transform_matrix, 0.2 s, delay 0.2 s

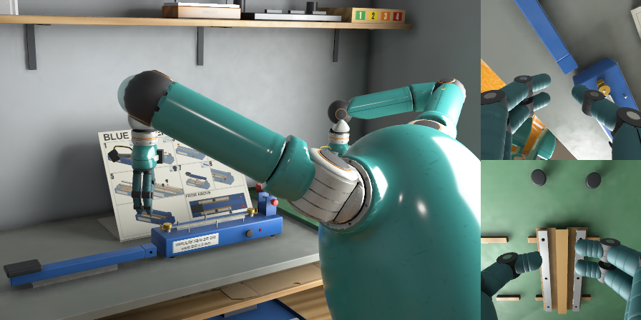R 384 -397 84, 0 -1 -100, 96 -26 0, 31, tips 0 -27 129, 12 21 131, -12 21 131. L 534 215 150, 0 -1 -100, 58 -81 0, 23, tips 0 21 145, 12 -19 147, -12 -19 147. Base. Camera -426 1056 578, 61 -75 -24, -77 -64 2
right matrix: 0.264 0.964 -0.002 0.384 0.964 -0.264 -0.010 -0.397 -0.010 0.001 -1.000 0.084; gripper: 0.031; thumb: 0.000 -0.027 0.129; index: 0.012 0.021 0.131; middle: -0.012 0.021 0.131
left matrix: 0.814 0.581 -0.005 0.534 0.581 -0.814 -0.006 0.215 -0.007 0.002 -1.000 0.150; gripper: 0.023; thumb: 0.000 0.021 0.145; index: 0.012 -0.019 0.147; middle: -0.012 -0.019 0.147
base: 0.000 0.000 0.000

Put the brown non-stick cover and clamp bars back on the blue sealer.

right matrix: 0.296 0.955 -0.004 0.362 0.955 -0.296 -0.013 -0.472 -0.014 0.000 -1.000 0.059; gripper: 0.024; thumb: 0.000 -0.022 0.129; index: 0.012 0.020 0.130; middle: -0.012 0.020 0.130
left matrix: 0.814 0.581 -0.004 0.534 0.581 -0.814 -0.005 0.215 -0.007 0.001 -1.000 0.150; thumb: 0.000 0.020 0.146
